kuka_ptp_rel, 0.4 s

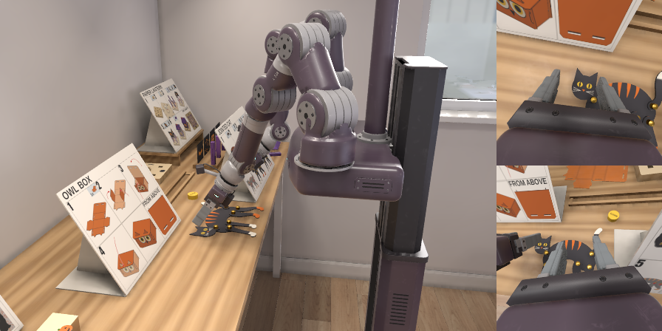R joints 33 10 88 90 139 54 -7, 375 -256 946, 73 15 -66, 20 -98 1, 50. L joints -48 34 92 26 -80 26 -59, 424 -74 869, 56 2 -82, 0 -100 -3, 70. Torso joints 843. Base. Camera 52 1136 1478, 17 -93 -33, -98 -18 0

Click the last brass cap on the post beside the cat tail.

R: PTP_REL {A1 -0.11, A2 -0.01, A3 0.13, A4 0.00, A5 0.19, A6 0.12, A7 -0.13}
L: PTP_REL {A1 -2.01, A2 9.40, A3 -8.72, A4 1.91, A5 -7.05, A6 2.11, A7 10.59}
